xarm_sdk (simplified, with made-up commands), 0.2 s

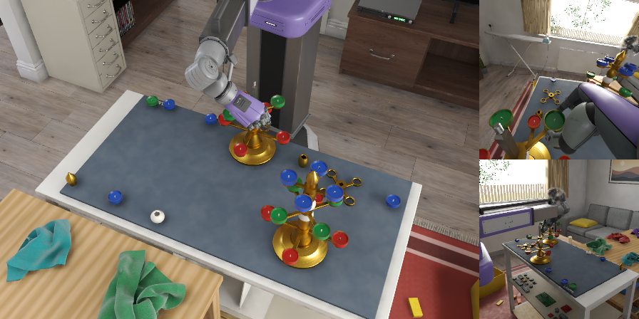R 578 317 227, -49 7 -87, 14 99 0, 18, tips 15 18 122, 15 70 123, 7 33 70, -8 29 64, -17 31 56. Base. Camera 1427 774 1163, -56 -35 -76, -53 85 0
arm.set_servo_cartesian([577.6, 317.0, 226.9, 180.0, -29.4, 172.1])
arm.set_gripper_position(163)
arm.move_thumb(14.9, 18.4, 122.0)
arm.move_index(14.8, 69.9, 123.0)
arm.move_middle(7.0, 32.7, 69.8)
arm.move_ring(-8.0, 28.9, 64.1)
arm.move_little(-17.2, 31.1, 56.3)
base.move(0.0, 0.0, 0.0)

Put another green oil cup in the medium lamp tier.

arm.set_servo_cartesian([569.5, 320.9, 220.8, 180.0, -30.2, 174.3])
arm.set_gripper_position(26)
arm.move_thumb(15.9, 28.5, 120.0)
arm.move_index(15.8, 59.0, 121.0)
arm.move_middle(7.0, 32.8, 69.6)
arm.move_ring(-8.7, 29.3, 62.4)
arm.move_little(-16.2, 31.0, 57.7)
base.move(-0.1, 0.0, 0.0)
